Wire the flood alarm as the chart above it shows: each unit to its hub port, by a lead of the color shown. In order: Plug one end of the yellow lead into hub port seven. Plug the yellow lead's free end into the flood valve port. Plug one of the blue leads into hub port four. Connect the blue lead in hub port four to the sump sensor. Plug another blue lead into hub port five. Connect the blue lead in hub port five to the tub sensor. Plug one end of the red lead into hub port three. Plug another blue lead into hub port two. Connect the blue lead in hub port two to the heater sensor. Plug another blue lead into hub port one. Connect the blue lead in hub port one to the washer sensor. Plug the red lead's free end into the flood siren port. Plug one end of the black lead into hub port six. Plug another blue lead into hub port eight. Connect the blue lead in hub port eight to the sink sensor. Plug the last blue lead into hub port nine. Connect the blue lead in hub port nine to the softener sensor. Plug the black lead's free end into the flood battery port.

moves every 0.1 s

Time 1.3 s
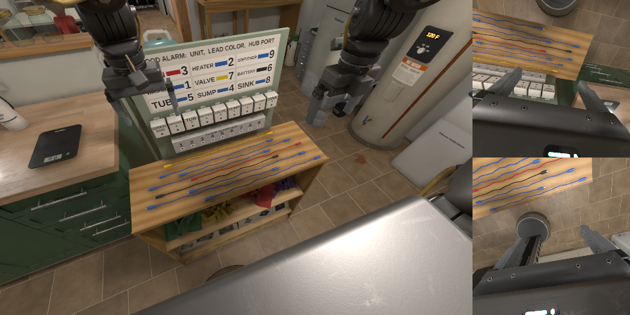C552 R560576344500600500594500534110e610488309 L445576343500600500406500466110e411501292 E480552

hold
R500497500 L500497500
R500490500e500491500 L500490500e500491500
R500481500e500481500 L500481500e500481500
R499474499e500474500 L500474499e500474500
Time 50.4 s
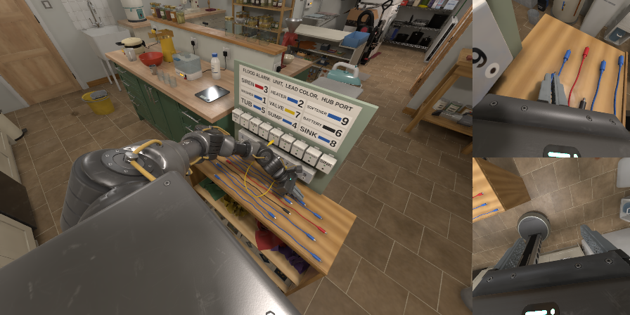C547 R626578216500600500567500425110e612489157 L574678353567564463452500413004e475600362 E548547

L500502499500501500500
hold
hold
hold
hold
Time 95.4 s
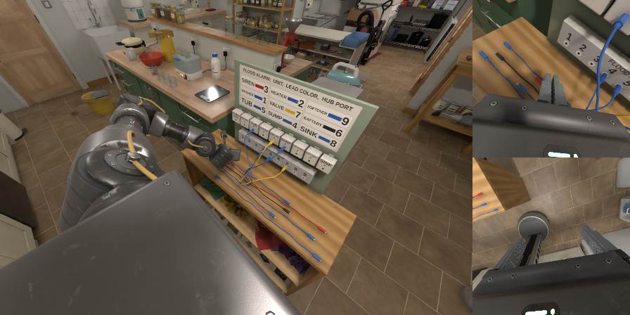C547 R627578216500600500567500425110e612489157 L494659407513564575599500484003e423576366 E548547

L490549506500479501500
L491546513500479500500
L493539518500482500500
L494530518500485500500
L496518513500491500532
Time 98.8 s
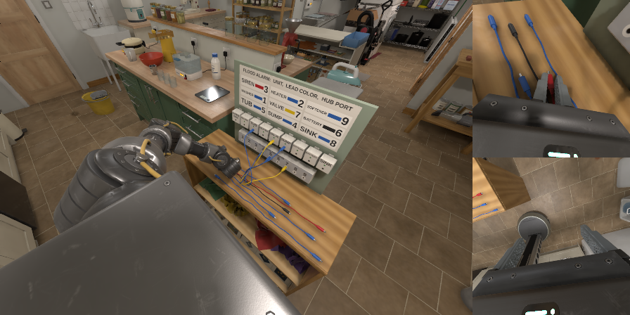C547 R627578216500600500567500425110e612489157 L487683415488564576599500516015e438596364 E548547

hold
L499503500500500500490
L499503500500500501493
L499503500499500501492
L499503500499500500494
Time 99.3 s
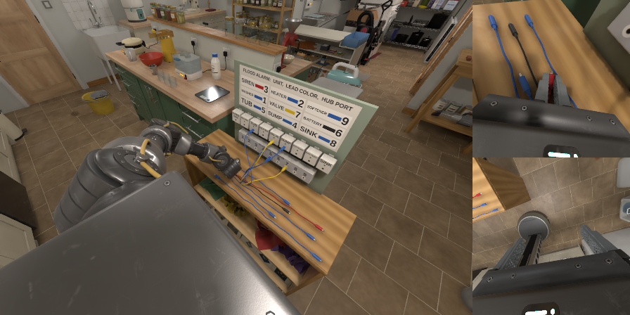C547 R627578216500600500567500425110e612489157 L487683415488564576599500516011e438596364 E548547

L499503500499500500494
L499503500499500500494
hold
hold
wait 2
L500495498499501499500
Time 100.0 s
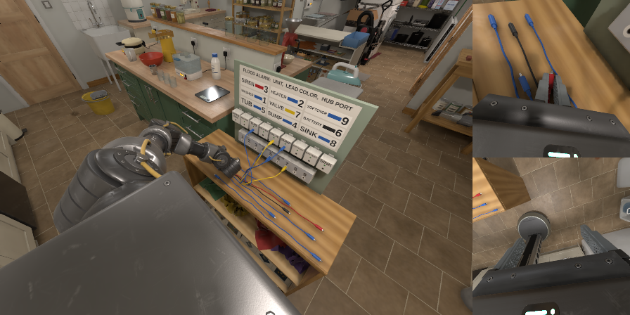C547 R627578216500600500567500425110e612489157 L487683415488564576599500516011e438596364 E548547

L500487495498503498500
L501480493497507494500
L502479489494511490500
L502479488493513488500
L503481488492514488500
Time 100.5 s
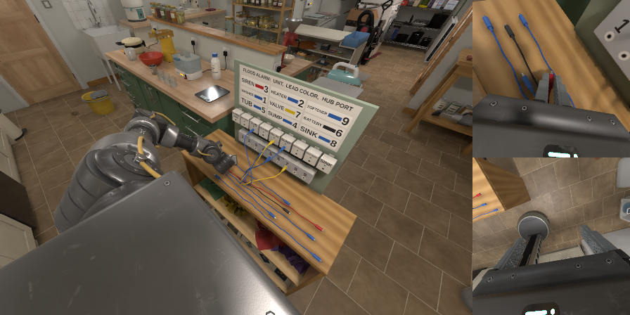C547 R627578216500600500567500425110e612489157 L487675411504570571599490504011e427586365 E548547

L507483490492514488500
L511484491492515489500
L516484494493516489500
L519483496494517490500
L521482497495517490500
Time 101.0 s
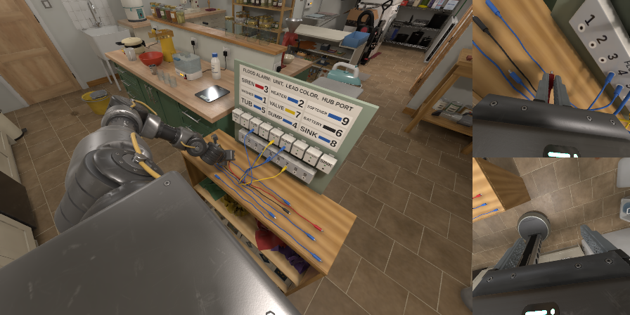C547 R627578216500600500567500425110e612489157 L493667407534574557594471481011e416575363 E548547

L521483496496517490500
L524488496498517490500
L527494496499517490500
L530498501501517490500
L530499507504516490500
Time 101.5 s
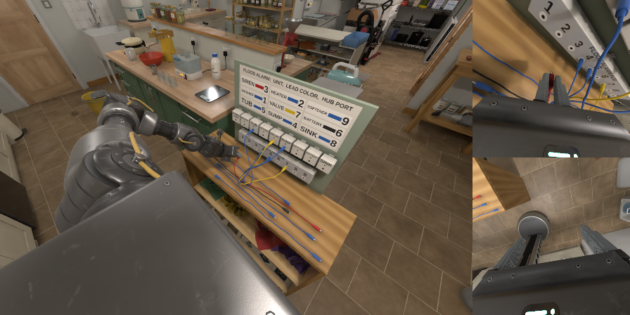C547 R627578216500600500567500425110e612489157 L505662405560568541579456457011e416574363 E548547

L530503514506515489500
L528505520506513489500
L523505520504509492500
L517502517
L510500509501501499500
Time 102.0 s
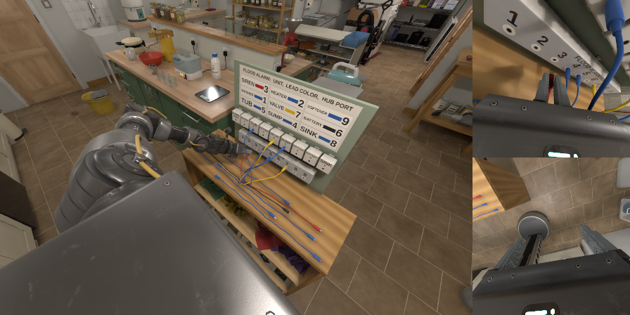C547 R627578216500600500567500425110e612489157 L518663413576556533562450440011e425583364 E548547

L504500503
hold
hold
hold
L500500500
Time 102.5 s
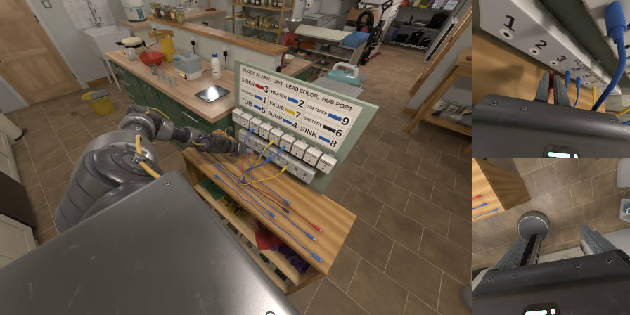C547 R627578216500600500567500425110e612489157 L519663414576556533562450440011e426583365 E548547

hold
L502499503
L504499506
L507499508
L508499508
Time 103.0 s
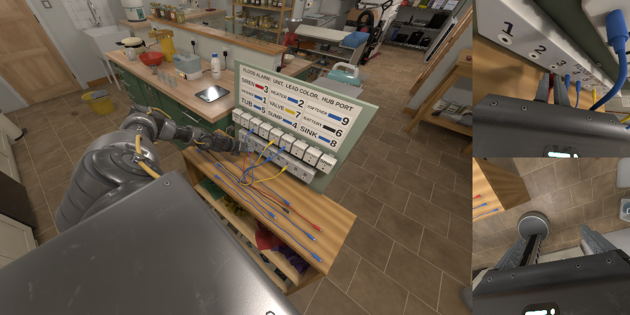C547 R627578216500600500567500425110e612489157 L521663417576556533562450440011e427584365 E548547

L508499508
L507500509
L507500508
L508500510
L509500510
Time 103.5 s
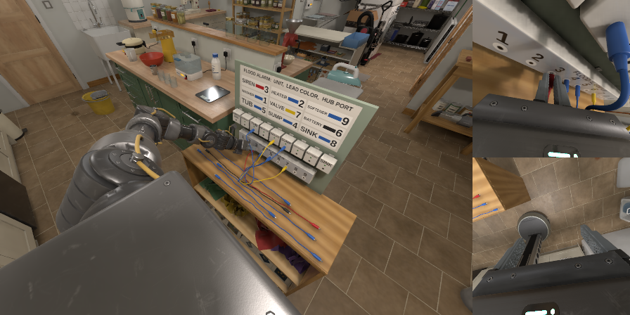C547 R627578216500600500567500425110e613489158 L524663420576556532562450440011e431585367 E548547

L509500511
hold
L505499508
L503499505
L501499503
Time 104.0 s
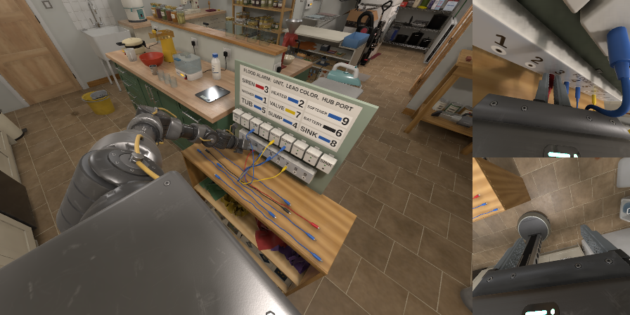C547 R627578216500600500567500425110e612489158 L524663420576557532562450440011e432585367 E548547

L499500501
L498500499
hold
L498500499
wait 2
L497500499500500500510
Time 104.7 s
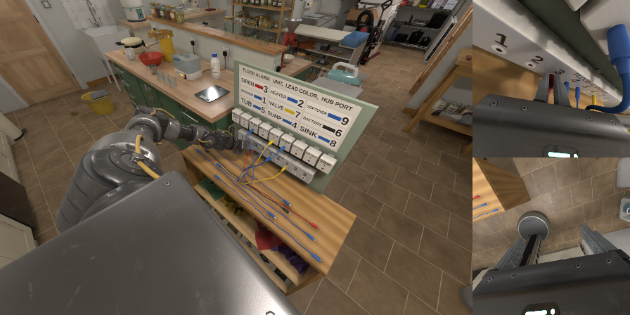C547 R626578216500600500567500425110e612489157 L523663419576555533562450440011e430585366 E548547

R499499500 L497500499500500500508
hold
hold
hold
R501500499 L502500500
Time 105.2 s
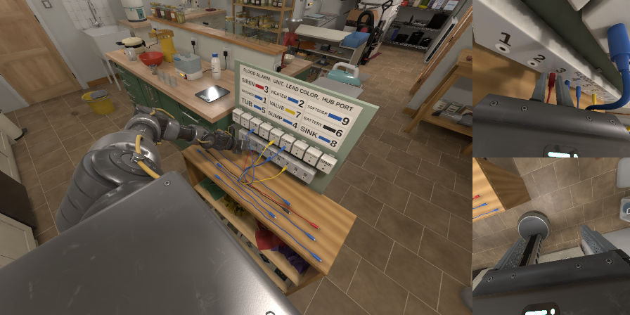C547 R626577216500600500567500425110e612489157 L523663419577555533562450440019e430585366 E548547

L499497498
L491492495500499501500
L479485491500495501500
L469478487501489501500
L463478489502483502500
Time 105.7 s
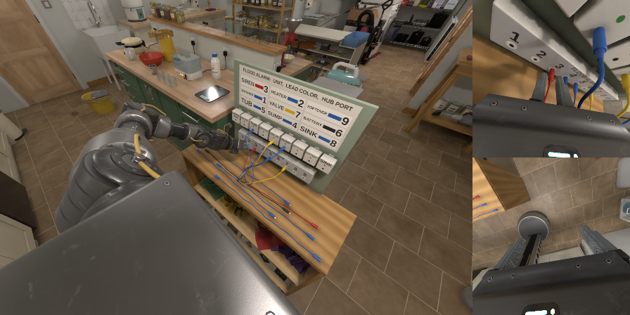C547 R627578216500600500567500425110e612489157 L516658416573556538567451444019e422580364 E548547

R499500500 L461485498503481503500
L462497508502480504512
L462507518502480505500
L463511524503480506500e501499501
L462513525503480508500e502500501
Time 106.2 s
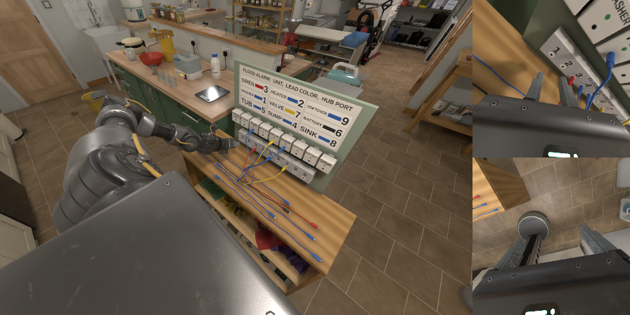C547 R626578216500600500567500425110e612489157 L497657421552559562585459468031e414574362 E548547

L462512525502480508500
L463513523502480509500
R500500499 L464512523502481510500
L465512523501481511500
L465512523500481511500
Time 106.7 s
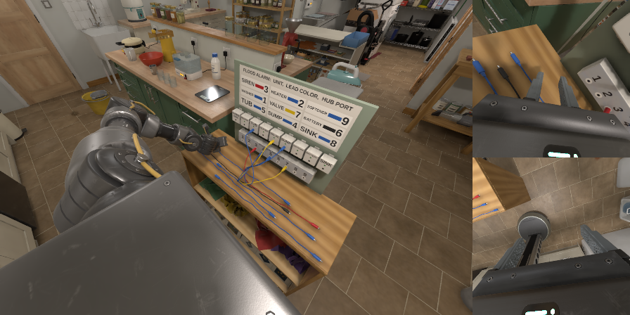C547 R626578216500600500567500425110e612489157 L478663433519562576596474497031e417577363 E548547

L468512522499482511500
L471516521498482512500
L479521519498483513500
L487526515497484512500
L494525512497486510500
